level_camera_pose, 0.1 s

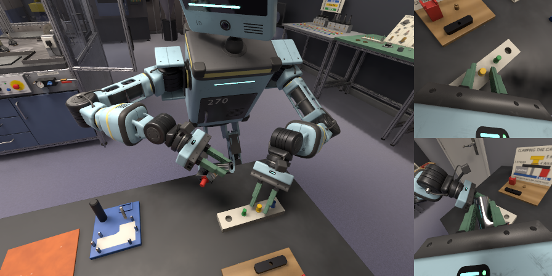R 48 406 385, 86 37 -36, -41 6 -91, 31. L 157 523 341, -38 73 -57, -83 0 56, 30. Base. Camera 564, 0 62 79, 100 0 0
R512601346586537464459506409031 L539631335462573443417500556030 B500500500

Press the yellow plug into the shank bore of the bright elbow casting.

R512601346586537464459506409000 L539631335462573443417500556000
